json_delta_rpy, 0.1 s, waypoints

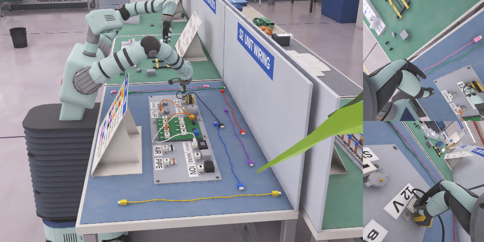R 562 32 835, 8 0 -100, 1 100 0, 6, tips 12 25 104, 13 51 106, 6 38 53. L 500 265 1069, 2 -76 -65, 34 -60 72, 17, tips 13 -19 105, 13 -60 105, 5 -36 62. Base. Camera 374 -2057 1660, 7 91 -42, 100 -9 -2

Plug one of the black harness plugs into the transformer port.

{"right": {"position": {"x": -1.1, "y": 0.0, "z": -7.6}, "rotation": {"roll": -0.1, "pitch": 0.1, "yaw": -0.5}, "grip": 0.00, "thumb": {"thumb_x": 4.2, "thumb_y": 34.2, "thumb_z": -17.4}, "index": {"index_x": 7.2, "index_y": -35.5, "index_z": -21.3}, "middle": {"middle_x": 0.0, "middle_y": 0.0, "middle_z": -0.1}}, "left": {"position": {"x": 1.2, "y": 0.4, "z": -0.5}, "rotation": {"roll": 0.0, "pitch": 0.1, "yaw": 0.0}, "thumb": {"thumb_x": 0.4, "thumb_y": 0.5, "thumb_z": 0.3}, "index": {"index_x": 0.3, "index_y": -0.6, "index_z": 0.1}, "middle": {"middle_x": -0.3, "middle_y": -0.3, "middle_z": 0.2}}}
